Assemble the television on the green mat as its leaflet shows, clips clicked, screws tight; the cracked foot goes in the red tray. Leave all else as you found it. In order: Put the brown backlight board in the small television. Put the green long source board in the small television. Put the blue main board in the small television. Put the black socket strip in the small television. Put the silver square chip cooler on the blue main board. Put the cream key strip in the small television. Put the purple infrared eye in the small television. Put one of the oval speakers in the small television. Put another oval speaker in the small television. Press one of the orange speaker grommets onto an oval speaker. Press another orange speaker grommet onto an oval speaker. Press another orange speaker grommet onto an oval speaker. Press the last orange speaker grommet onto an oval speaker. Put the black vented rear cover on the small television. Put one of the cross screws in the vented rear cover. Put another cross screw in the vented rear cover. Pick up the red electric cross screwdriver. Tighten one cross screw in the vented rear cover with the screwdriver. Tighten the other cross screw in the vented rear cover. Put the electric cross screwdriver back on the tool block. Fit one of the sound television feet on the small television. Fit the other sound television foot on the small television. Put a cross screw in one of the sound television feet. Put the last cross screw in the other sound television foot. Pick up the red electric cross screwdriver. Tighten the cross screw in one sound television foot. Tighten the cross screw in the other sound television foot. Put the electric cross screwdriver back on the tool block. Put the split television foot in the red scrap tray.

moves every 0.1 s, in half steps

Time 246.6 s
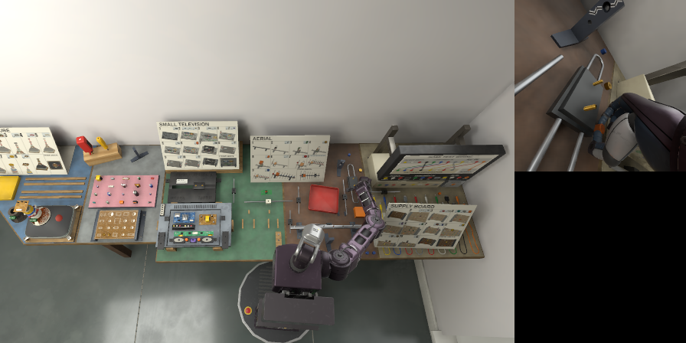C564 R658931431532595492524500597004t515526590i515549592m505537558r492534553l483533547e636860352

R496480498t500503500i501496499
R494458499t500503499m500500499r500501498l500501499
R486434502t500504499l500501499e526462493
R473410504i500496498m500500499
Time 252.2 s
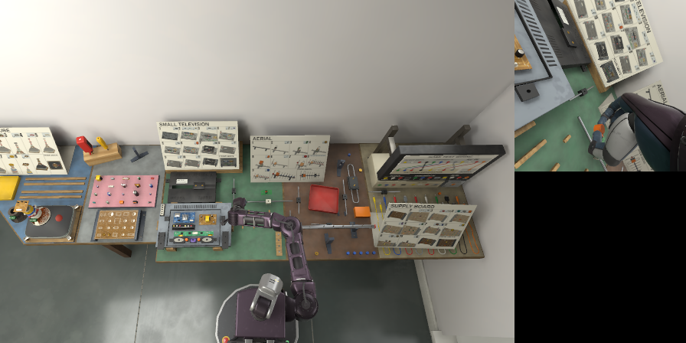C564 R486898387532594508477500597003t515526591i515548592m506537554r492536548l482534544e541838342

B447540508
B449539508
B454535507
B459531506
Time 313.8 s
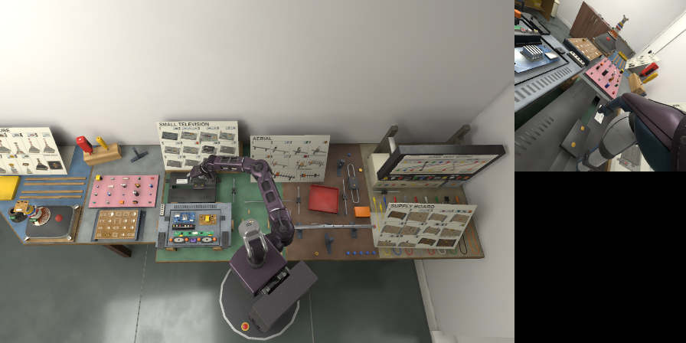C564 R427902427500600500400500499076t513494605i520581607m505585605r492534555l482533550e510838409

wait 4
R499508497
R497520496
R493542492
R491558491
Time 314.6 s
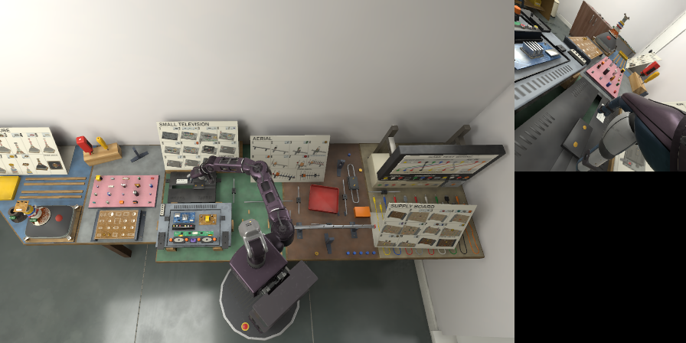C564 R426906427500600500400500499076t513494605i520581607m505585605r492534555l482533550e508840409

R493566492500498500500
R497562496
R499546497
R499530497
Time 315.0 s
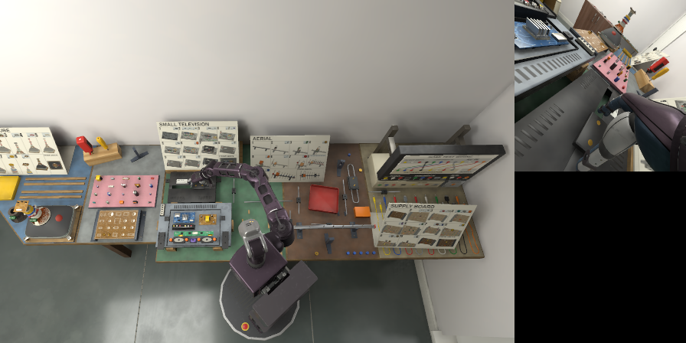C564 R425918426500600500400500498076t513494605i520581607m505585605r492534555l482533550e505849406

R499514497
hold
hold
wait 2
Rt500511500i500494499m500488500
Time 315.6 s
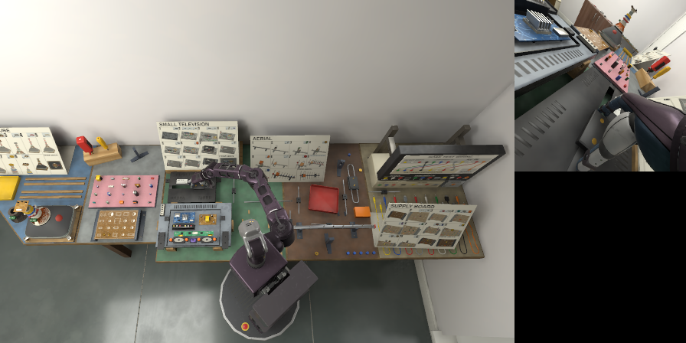C564 R425920426500600500400500498076t513494605i520582607m505585605r492534555l482533550e505850405

hold
Rt500510500m500488500
Rt500501499i500494499m500500499
Rt500497500i500498500m500502500
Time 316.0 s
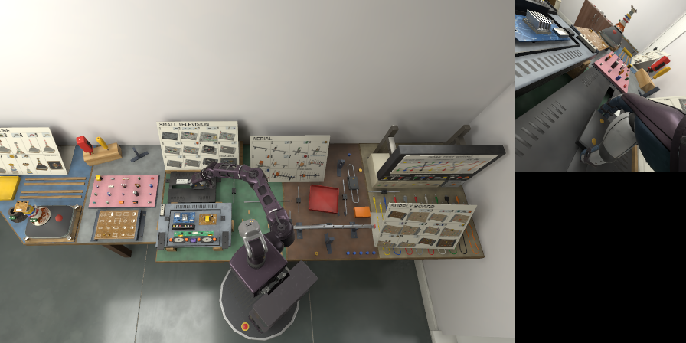C564 R425919426500600500400500498058t513504605i520575606m505574605r492534555l482533550e505850405

Rt500499500i500502500m500499500
Rt500514500i500495500m500492500r500500499l500500499
Rt501529497i499488500m500485498r500500498l500500498
Rt502538492i499482498m500481496r500500497l501500498
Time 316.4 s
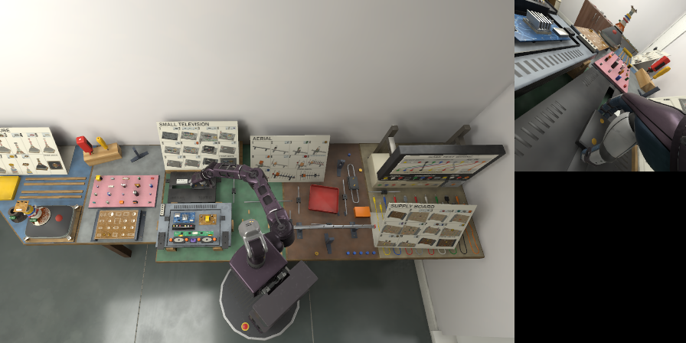C564 R425919426500600500400500498056t513505605i520574606m505574605r492534555l482533550e505850405

Rl501500498
R499492497i499482498m499480496r500500498l501500498
R500480496r500500498
R499456497t502534492i499483498m499482496r500500498l500500498e507464513
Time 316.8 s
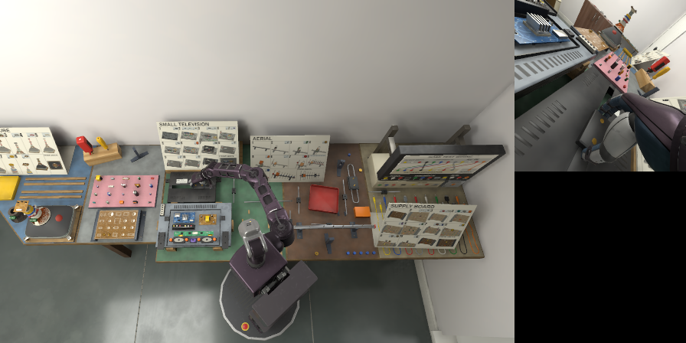C564 R425918426500600500400500498054t513506605i520573605m505573605r492534551l483533547e505849405

R500428496t502531494i499485499m500483497r500500498l500500498
R501406489t502529495i499486499m500484497r500500498
R503400477t502525496i499488499m500487497r500500498l500500498
R506410458t501522497i499489500m500488498r500501498
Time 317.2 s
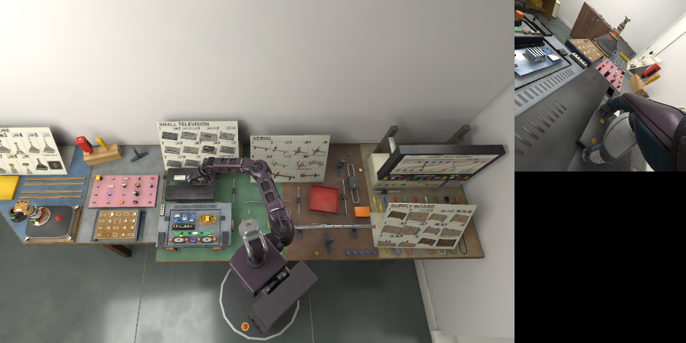C564 R425901424500600500400500498054t513506605i520573605m505573605r492533549l482533545e509838409

R509430439t501521498i499490500l500501499
R511456427t501520498i500491500m500489498l500501499
R513472419r499501499e510450503
R515482411t501524497i499489499m499488498l500501499
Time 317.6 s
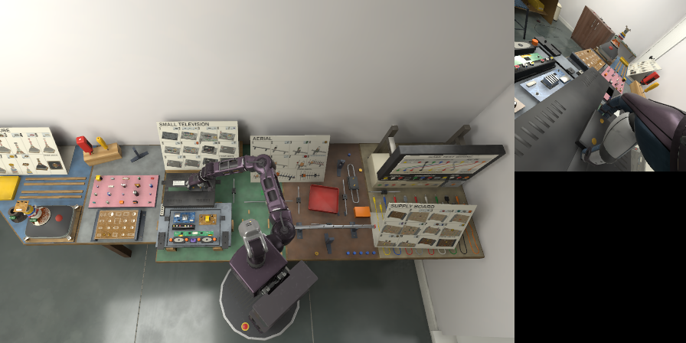C564 R427893412500600500400500498055t513505605i520573606m506573605r492534548l482534543e513827411

R516486400500500500500t501527496i499488499m499486497
R517490389t502528496i499487499r500501499
R519492377t501527496
R520490375t501526496i499488499r500501500
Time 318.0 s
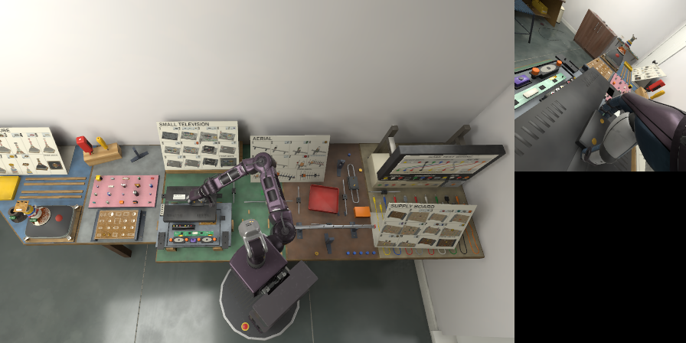C564 R431891388500600501400500498054t513506605i520573605m505573605r492536547l482535543e513822410

R520490380
R516492396t501525497i500489500m500487498
R513496414
R510510438t501523497i500490500m500488498e473514491
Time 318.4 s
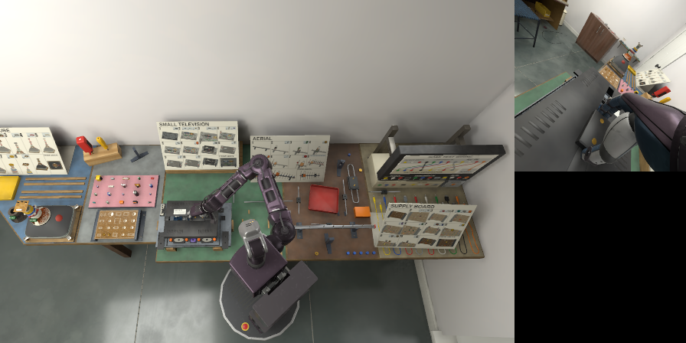C564 R434890371500600500400500498055t513506605i520573606m505573605r492536547l482535543e509824409

R507528456t501524497i499489499
R505540473t501526496i499488499m500486497
R502536488
R500526496
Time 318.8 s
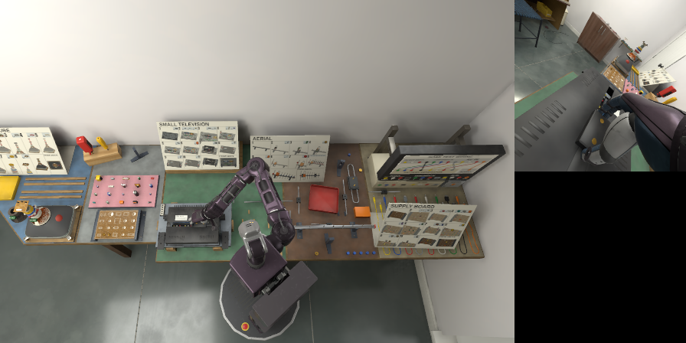C564 R435897365500600500400500498054t513506605i520573606m505573605r492536547l482535543e506830409

R499512497t501525497i499489500m500487498
Rt501524497
Rt501523498i499490500m499488498
Rt501524497i499489499
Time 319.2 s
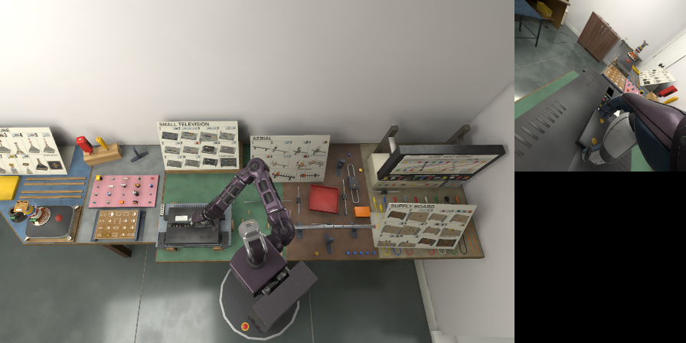C564 R435898365500600500400500498055t513506605i520573606m505573605r492536547l482535543e506831408

Rt501526496i499488499m499486497
Rt501528495i500487499m500485497
hold
Rt501527496
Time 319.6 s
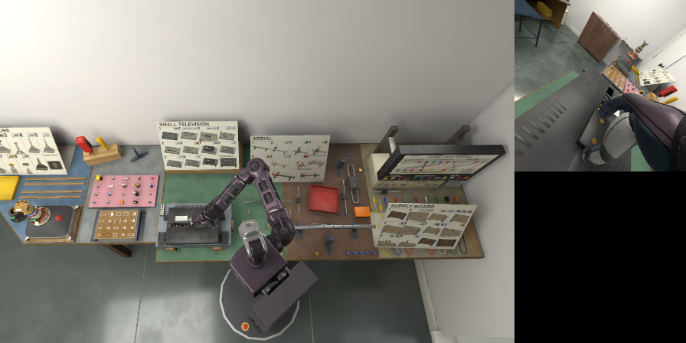C564 R435898365500600500400500498054t513506605i520573606m505573605r492536547l482535543e506831408

Rt501526496i499488499m500486497
Rt501524497i499489499m500487497
Rt501522498i499490500m500488498
R499500497502500501500t501521498i499491500m499489498
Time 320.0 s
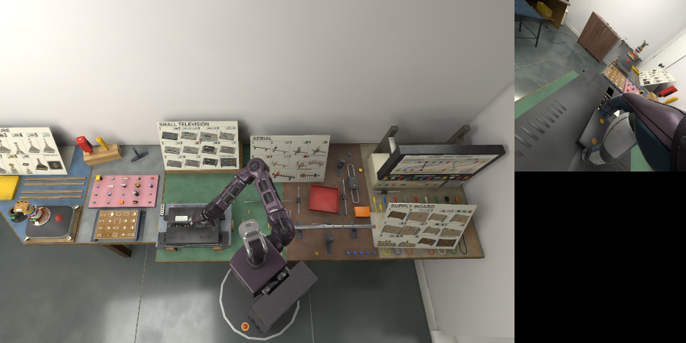C564 R435898365500600500400500498055t513505605i520573606m506573605r492536547l482535543e506831408

R500502496504498502500t501520498
R500504496t501522498
R502504496t501525497i499489500m500487498
R501504498t501527496i500488499
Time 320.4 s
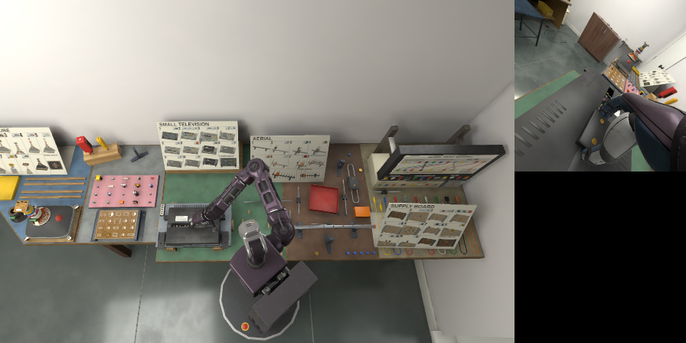C564 R435899365499600501400499497055t513506605i519573606m505573605r492536547l482535543e506832408

R499506497t501528496i500487499m500486497
R499506497m500485497
R499506497t502528496
R499506497
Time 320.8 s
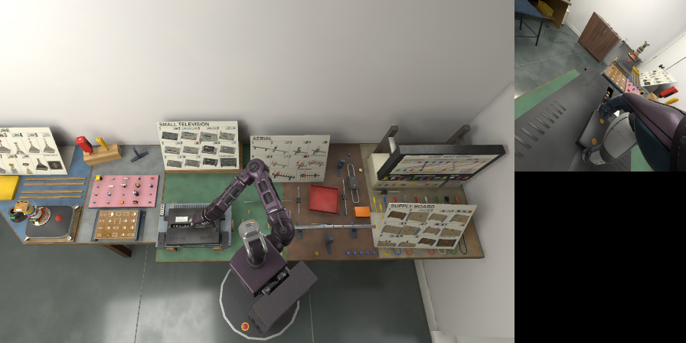C564 R435901365499600501400499497054t512506605i520572606m506573605r492536547l482535543e506833408

R499506497t502526496i499488499m499486497
R499506497
R501506498
R501506498t502525497i499489500m500487498
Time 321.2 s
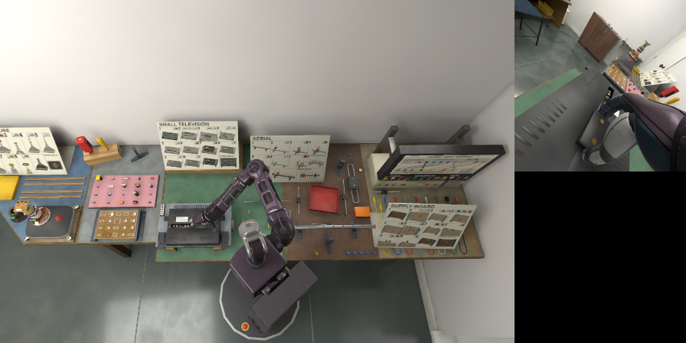C564 R435902365499600501400499497054t513506605i520573605m505573605r492536547l482535543e505835408

R501506498t502523498i499490500m500488498
R499508497t501522498
R499510497
R499508497t501525496i499489499m500487497
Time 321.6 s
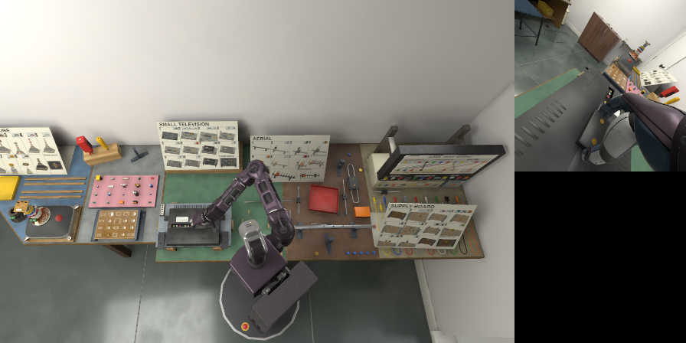C564 R435903365499600501400499497055t513505605i520573606m505572605r492536547l482535543e506835408

R499510497t502529495i499487499m500486497
R499498497500500500500t502530495m500485497
Rm500486497
hold
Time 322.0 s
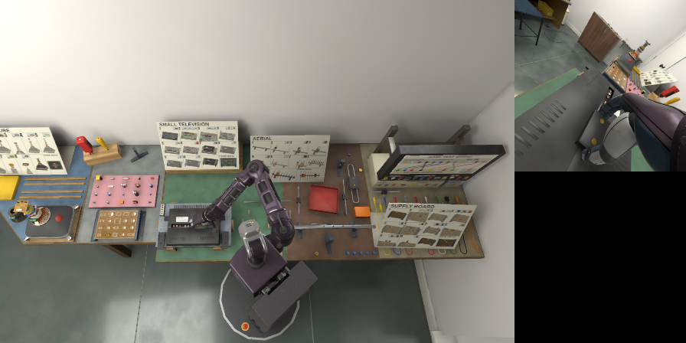C564 R435903365499600501400499497054t513505605i519572605m505572605r492536547l482535543e506835408

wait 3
R499500497t501525497i500489500m500488498
Rt500511500i500495500m500495500
Rt500499500i500501500m500501500
Rt500497500i500503500m500503500
Rt500496500i500505500m500505500
Rt500493500i500508500m500508500r500500501l500500502
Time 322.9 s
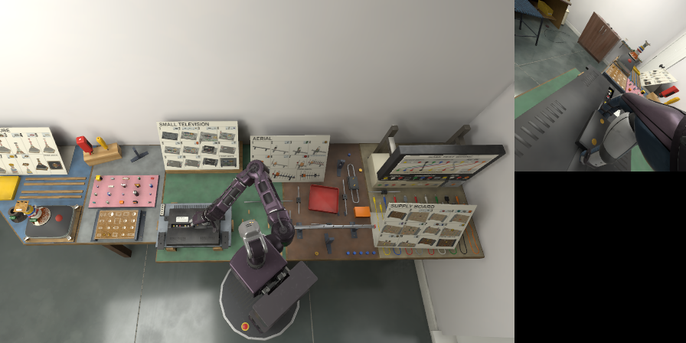C564 R435903365499600501400499497061t513502605i520576606m505575605r492536547l482535543e506836408

Rt500495500i500505500r500498505l500499503
Rt500498500m500504500r500499504l500498505
Rm500501500
R501490498m500499500r500500502l500500502
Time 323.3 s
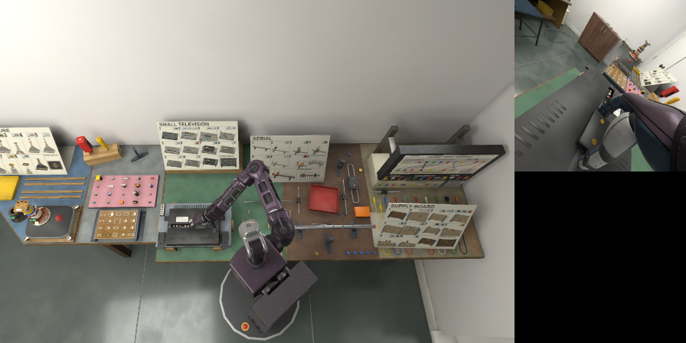C564 R435903365499600501400499497071t513497605i520581606m505582605r492535551l482533547e506836408

R501478498l501500501
R499456497r500500502l501500501
R501438498r500500502
R510436507500502500500l500500502
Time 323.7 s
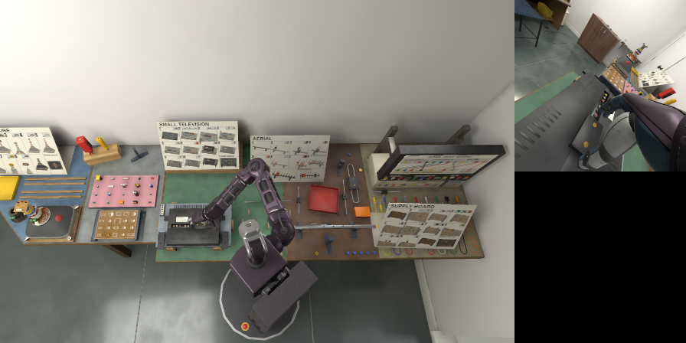C564 R435896365499600501400499497070t513498605i520581606m505581605r492535553l482533549e506830409

R523448521500504500500
R540472536500506500500r500500501e554472513
R553494550500506500500e570486514
R568508565501508498500r500499501e595494518
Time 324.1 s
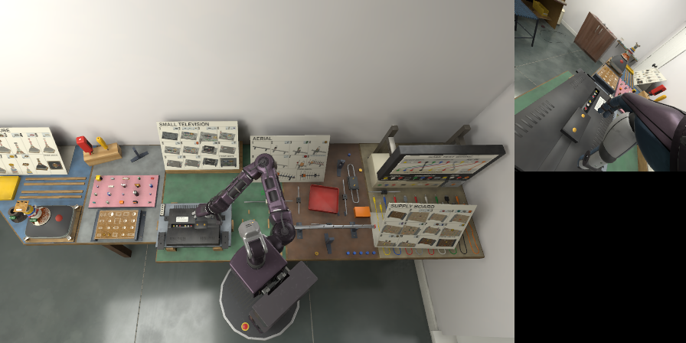C564 R442889372498600501400498500070t513498605i520581606m505581605r492534555l482533550e516825411

R582514576499510497500e617504514
R592516584499512497500e624502504
R593516586500512500500e625500493
R593514586500512500500e625500484
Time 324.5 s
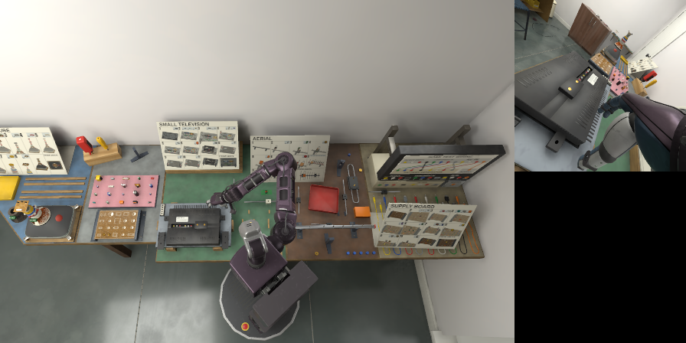C564 R459892388499600501400499508070t513498605i520581606m505581605r492534555l482533550e540825412

R591516586500512500500
R591516586501512498500e616518468
R593516586501512498500e611520461
R593516586499512497500e601526458
